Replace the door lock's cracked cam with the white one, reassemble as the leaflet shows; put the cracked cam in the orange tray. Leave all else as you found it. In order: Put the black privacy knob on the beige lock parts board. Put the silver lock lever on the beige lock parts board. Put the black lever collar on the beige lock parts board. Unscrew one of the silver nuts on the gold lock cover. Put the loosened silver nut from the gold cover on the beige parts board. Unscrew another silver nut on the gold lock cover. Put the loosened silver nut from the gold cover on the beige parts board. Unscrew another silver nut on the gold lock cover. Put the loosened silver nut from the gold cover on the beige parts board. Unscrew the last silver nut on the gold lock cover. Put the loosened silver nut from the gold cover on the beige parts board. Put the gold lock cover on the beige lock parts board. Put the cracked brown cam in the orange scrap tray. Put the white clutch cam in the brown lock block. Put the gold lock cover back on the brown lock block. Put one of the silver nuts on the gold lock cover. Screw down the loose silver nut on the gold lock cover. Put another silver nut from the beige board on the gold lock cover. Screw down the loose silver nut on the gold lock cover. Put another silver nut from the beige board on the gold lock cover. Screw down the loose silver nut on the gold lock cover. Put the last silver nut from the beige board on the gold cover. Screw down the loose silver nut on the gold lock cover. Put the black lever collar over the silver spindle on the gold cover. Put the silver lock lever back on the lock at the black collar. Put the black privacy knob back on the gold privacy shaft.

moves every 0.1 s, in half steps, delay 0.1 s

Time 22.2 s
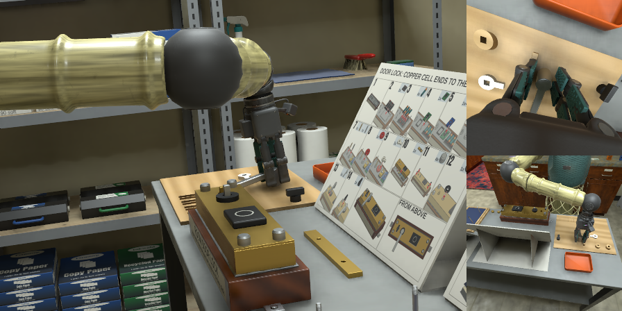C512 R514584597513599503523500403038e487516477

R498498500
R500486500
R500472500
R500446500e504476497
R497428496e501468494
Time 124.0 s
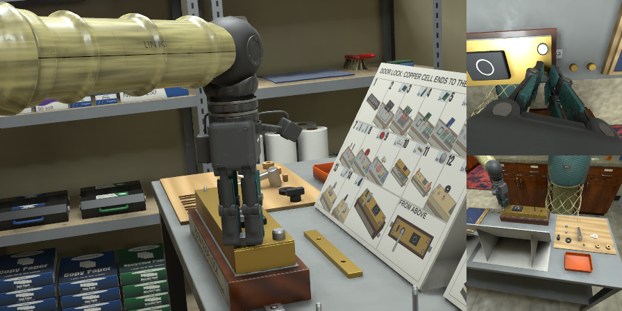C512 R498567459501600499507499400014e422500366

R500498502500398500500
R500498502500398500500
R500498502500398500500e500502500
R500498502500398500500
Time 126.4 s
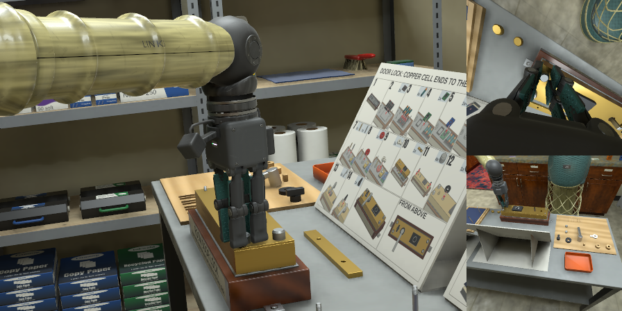C512 R498567459501600499463501593022e422501365

R500500500500582500500e500502500
R500500500500600500500
R498500500500602500500e500502500
R498498502500602500500
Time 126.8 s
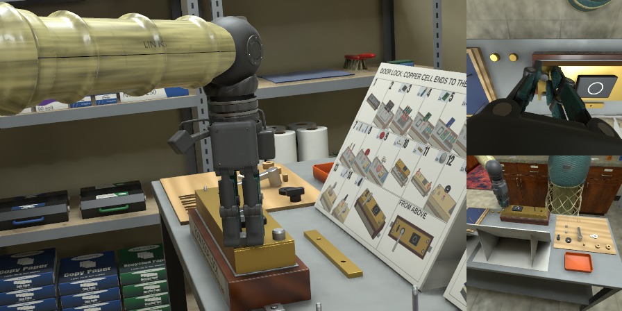C512 R498567458501600499525501597020e422501366

R498500502500602500500e502504502
R500498502500602498500
R500500500500602498500
R498500500500600500500e500502500
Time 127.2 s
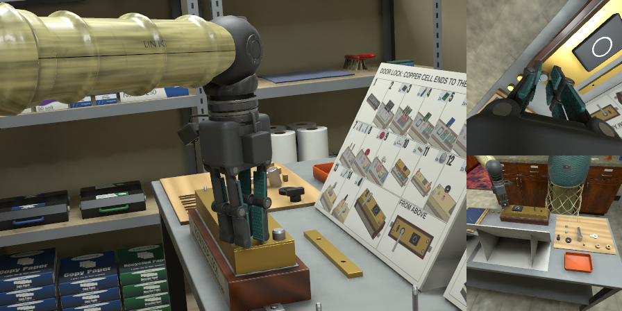C512 R498567458501600499585499552020e422501366

R498498502500602500500
R500498502500602500500
R500500502500600498500e500500500
R500500500500600498500
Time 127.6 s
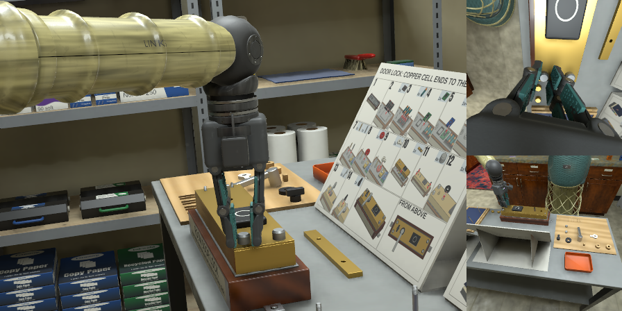C512 R498567459501600499598499479020e422501366

R498498500500602500500
R500498502500602500500e500502498
R500500502500602500500
R500500500500602500500
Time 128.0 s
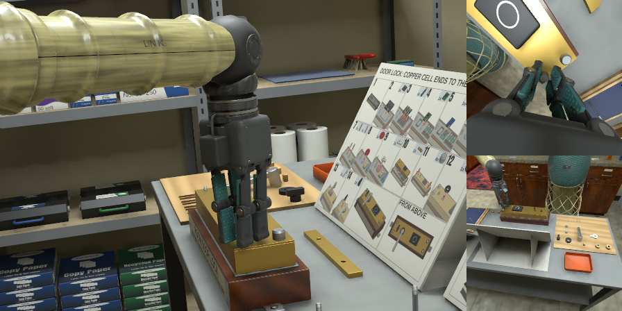C512 R498567458501600499548499412020e422501366

R498498500500600498500e498502498
R498498502500602498500
R498500502502602500500
R500498502502600500500e498500498
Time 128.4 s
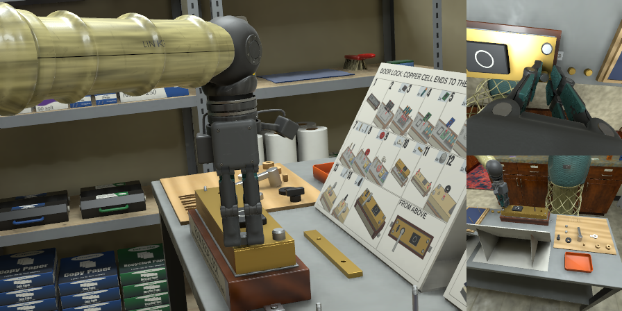C512 R498567459501600499483499401020e422501365

R500498500500602500500
R500500500500602500500
R500500502500602500500e502502502
R498500502500600500500
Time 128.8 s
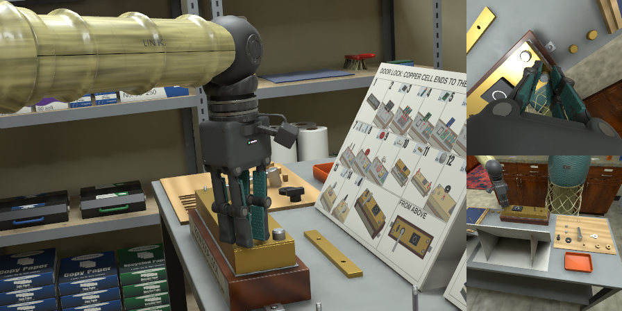C512 R498567459501600499420500440020e422501366

R498500502500602500500
R500498502500602498500e502502502
R500498500500582498500
R498500500500542500500
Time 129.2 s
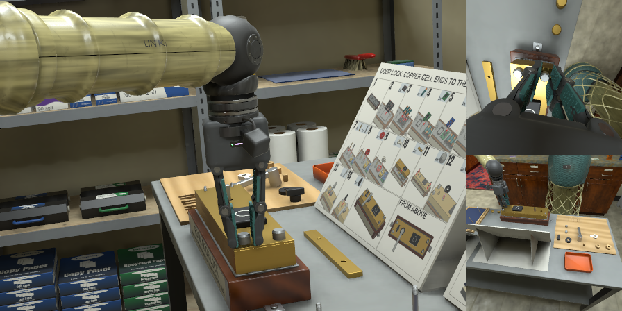C512 R498567459501600499400501507020e422501366

R498500500500512500480
hold
hold
hold
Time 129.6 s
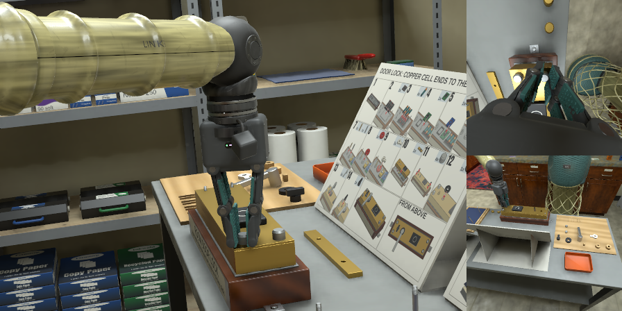C512 R498567459501600499401501512013e422501365

R500498502500480500500
R500498502500440500500
R500498502500410500500e500504500
R500498502500400500500
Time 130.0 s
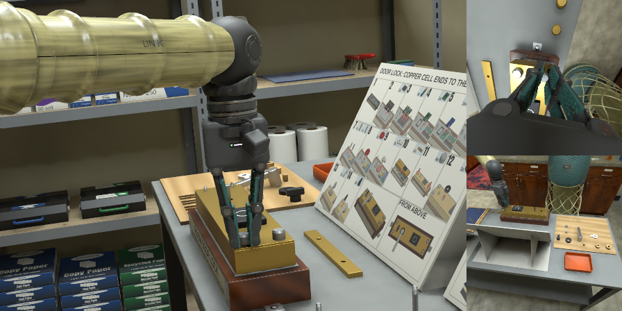C512 R498567459501600499404501474013e422501365

R500498502500398500500
R500498502498396500500
R500498502498398500500e502500502
R500498502500400500500
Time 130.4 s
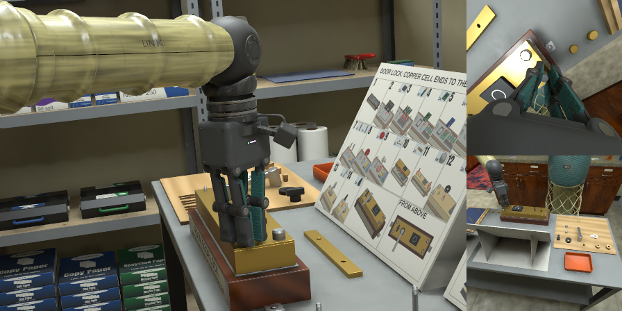C512 R498567459501600499457500410013e422501365

R500498502500400502500e502504502
R500498502498398502500
R500498502500398500500
R500498502500398500500e500500500
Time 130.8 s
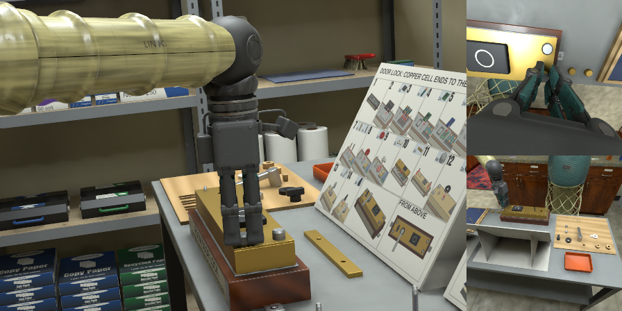C512 R498567459501600499522499402013e422501366

R500498502500398500500
R500498502500398500500
R500498502500398500500e500502500
R500498502500398500500
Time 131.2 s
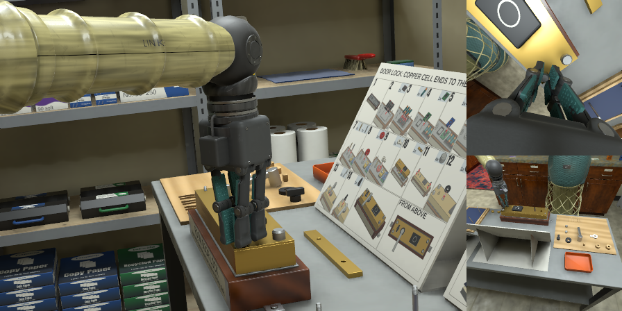C512 R498567459501600499588499453013e422501365

R500498502500398500500
R500498502500398500500e500502500
R500498502500398500500
R500498502498398500500
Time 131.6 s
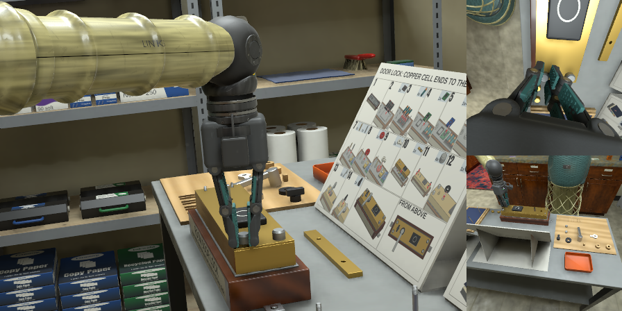C512 R498567459501600499598499518013e422501365

R500498502498398500500e505504503
R500498502500398500500
R500498502500398500500
R500498502500398500500e500502500
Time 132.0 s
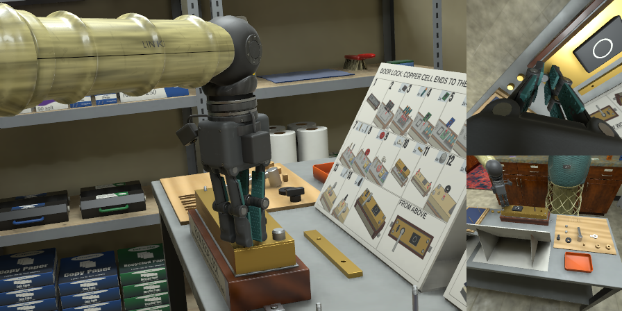C512 R498567459501600499558500581013e422501365

R500498502500398502500
R500498502500398500500
R500500502500398500500e500502500
R500500502498400500500
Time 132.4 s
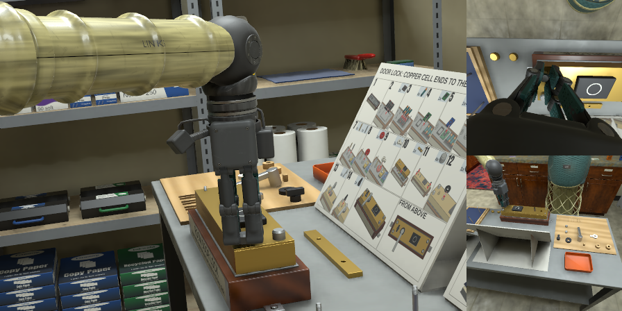C512 R498567459501600499485501599013e422501365

R500500502500432500500
R500500502500474500500
hold
R500500502500500500500
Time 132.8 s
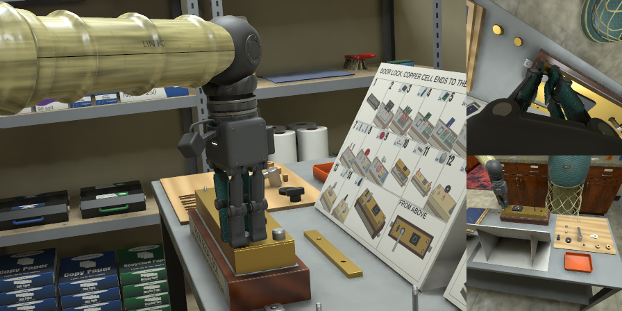C512 R498567459501600499456501590013e422501365

hold
R500500502500500500514
R500500502500502500506
R500500502500508500500
R500498500500540500500
R500498500500576500500e500502500
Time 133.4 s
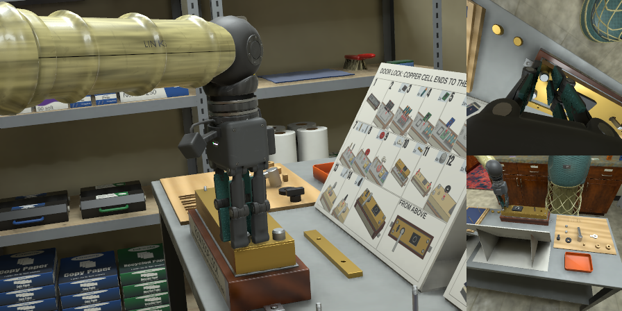C512 R498567459501600499462501592019e422501366

R498498502500596500500
R498500502500602500500e502504502
R500498502500602498500
R500500500500602498500
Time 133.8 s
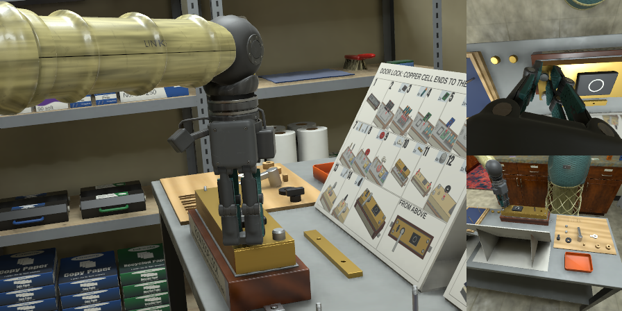C512 R498566459501600499531501595019e422501366

R498500500500602500500e498500498
R498500500500600500500
R500498502500600500500e502504502
R500498502500602498500
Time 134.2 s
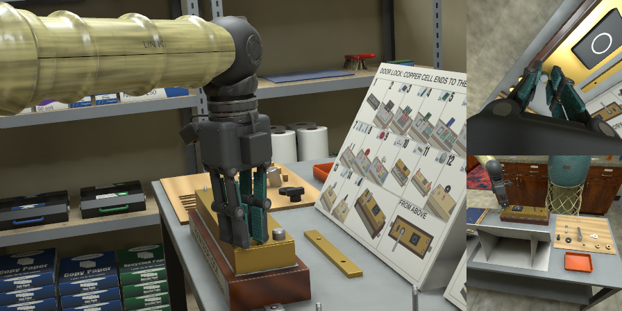C512 R498567458501600499588500548019e422501366

R498500502500602498500
R498500500500600500500e500502500
R500498500500602500500
R500500500500602500500
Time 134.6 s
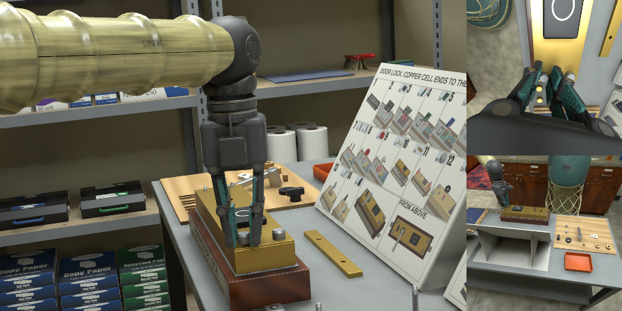C512 R498567458501600499596499474019e422501366

R500498502500602500500e502500502
R500498502500602500500
R498500502500602498500
R498498502500602498500e500502500
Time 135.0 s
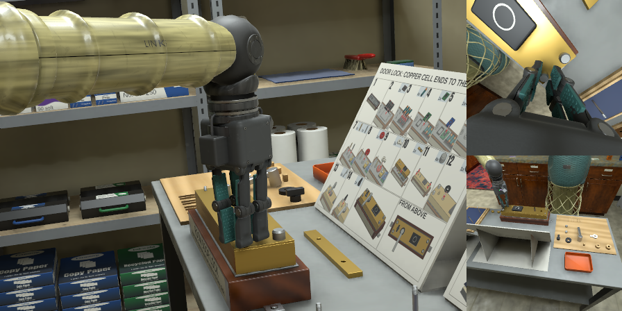C512 R498567459501600499543499410019e422500366

R498498500500602500500
R500500500502602500500
R500500502500602498500e500500500
R500498502500600500500
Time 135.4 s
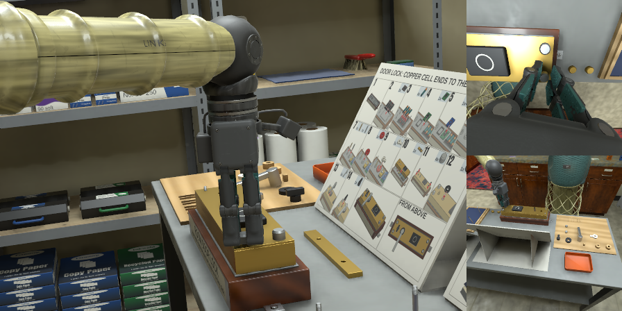C512 R498567458501600499477500403019e422501366

R500500502500600500500
R500498500500602500500e497502496
R498500500500602500500
R498500500500602498500
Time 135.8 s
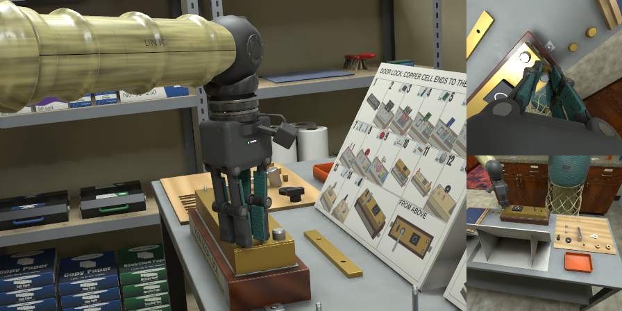C512 R498566458501600499417500445019e422501366

R498500502500602498500e498502498
R500498502500590500500
R500498500500550500500
R500498502500516500481
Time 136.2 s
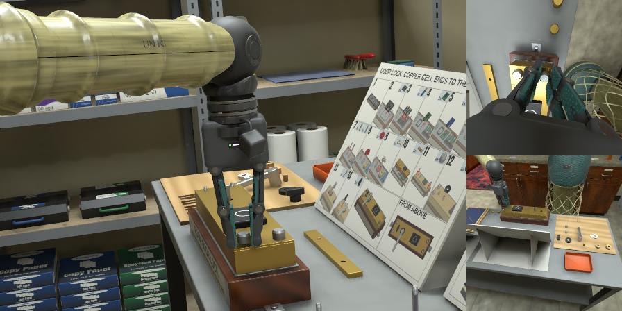C512 R498567458501600499400501510019e422501366

hold
hold
hold
R500498500500486500500
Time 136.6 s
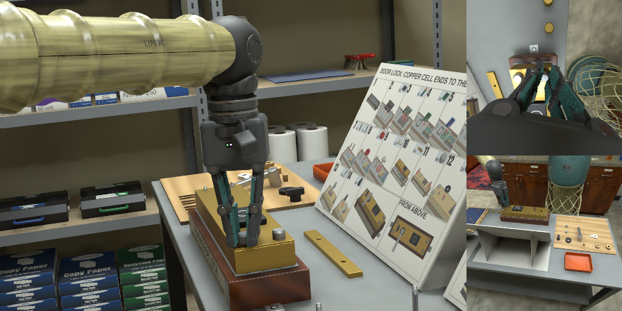C512 R498567459500600499401501512014e423501366

R500498502500448500500
R500498502500414500500e497506496
R500498502500400500500
R500500502500398500500
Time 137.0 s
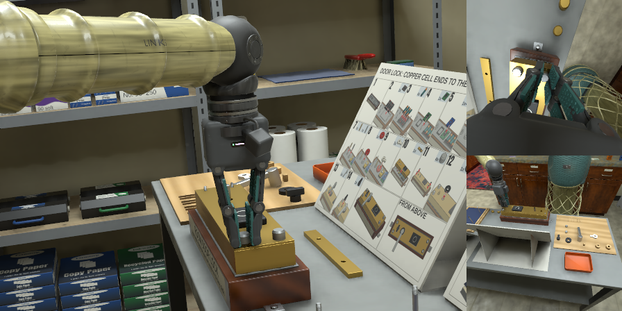C512 R498567459501600499409500459014e422501366

R500500502500398500500
R500498502500396500500e498502498
R500498502500398500500
R500500502500398500500
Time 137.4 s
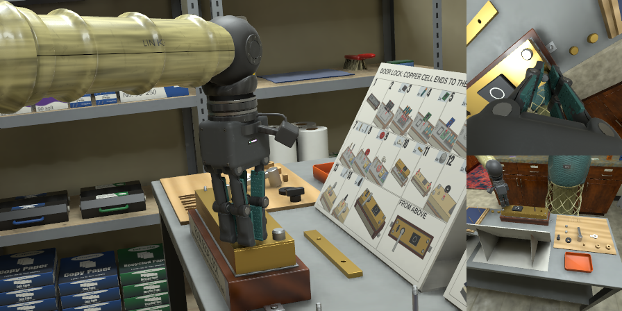C512 R498567459501600499462500407014e422501365

R500500502500398500500e500500500
R500500502498398500500
R500500502498400500500e500504498
R500500502500398500500
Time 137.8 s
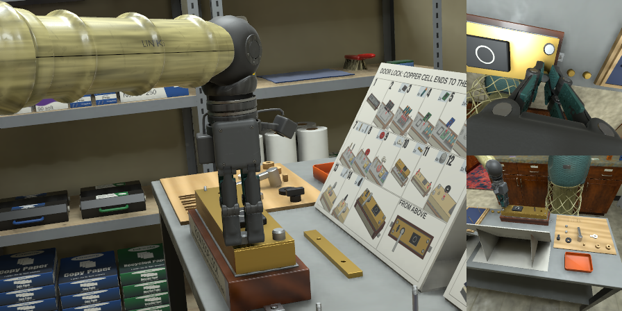C512 R498567459501600499537499407014e422501365

R500500502500398502500
R500500502498398500500e502500502
R500500502500398500500
R500500502500398500500
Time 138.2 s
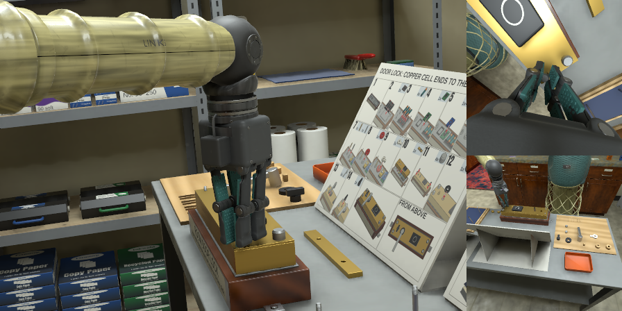C512 R498567459501600499587499450013e422501365

R500500502500398500500e502504502
R500500502500398500500
R500500502500398500500
R500500502500398500500e500502500
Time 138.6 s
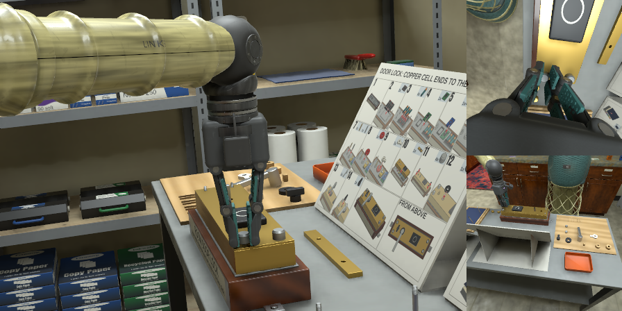C512 R498567459501600499594499533013e422501365

R500500502500398500500
R500500502500398500500
R500500502498398500500e500502498
R500498502498398500500
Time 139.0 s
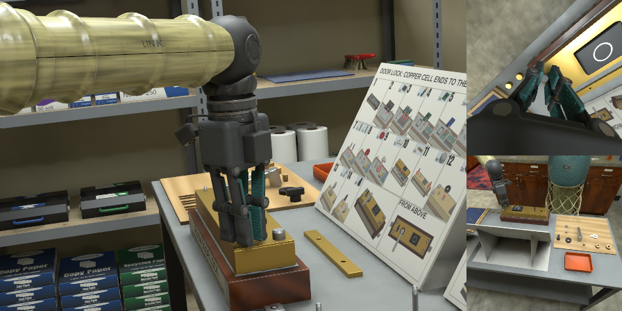C512 R498567459501600499553500585013e422501365

R500496502500398500500
R500496500500398500500e498502498
R500494500500398500500
R500496502500424502500
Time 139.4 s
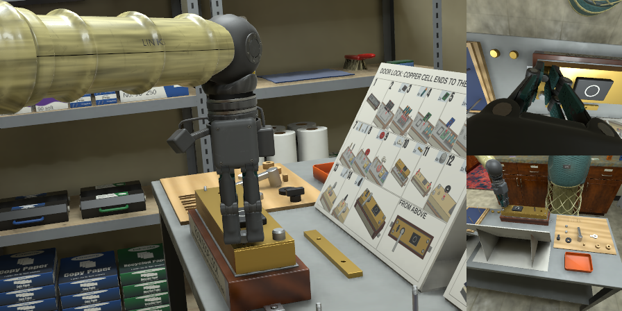C512 R498566458501600499480501598013e422501365

R500498502500466500500
hold
hold
R500498500500500500505
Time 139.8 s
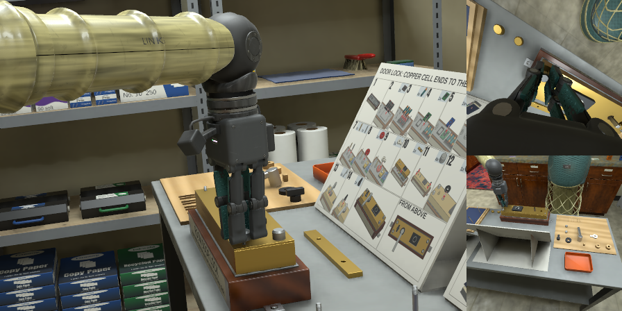C512 R498566459501600499457501590013e422501365

R500486502
R499472508500504500500
R501458528500516500500
R505452552498530500500e538486524
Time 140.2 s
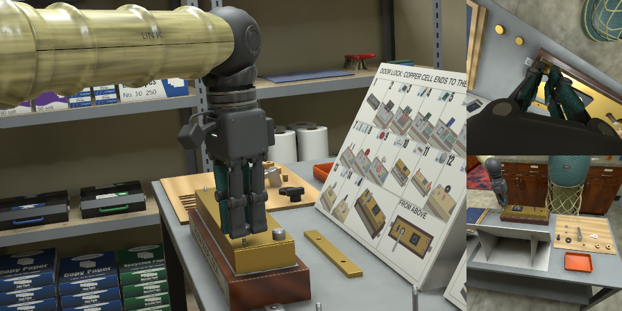C512 R498561461501600500461501592014e423499366

R506460574498542500500
R508474588500552502500
R508486596500556500500
R508494598500556500500e571484559
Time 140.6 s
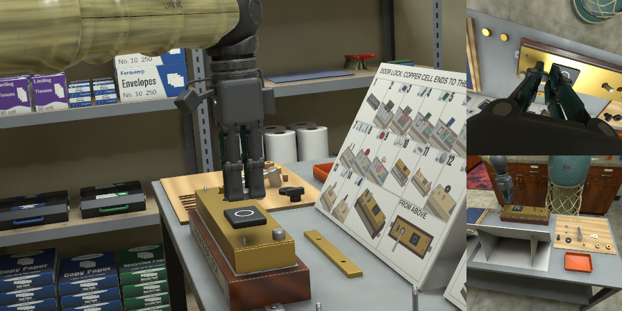C512 R500554479501600499497501600014e437494377

R508500596502556500500e567488562
R508504596502558500500e563488561
R508508596502558498500e564492568
R506512596500558498500e563492573
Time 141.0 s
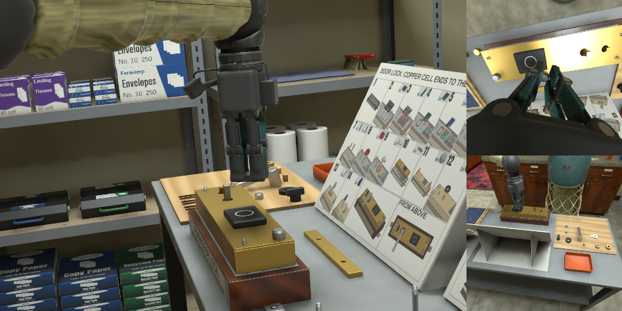C512 R502555497500600499534501594014e452492390

R506514596500558500500e558492571
R507516594502556500500e555494574
R507520594502556498500e554500578
R507522594500556498500e552500581
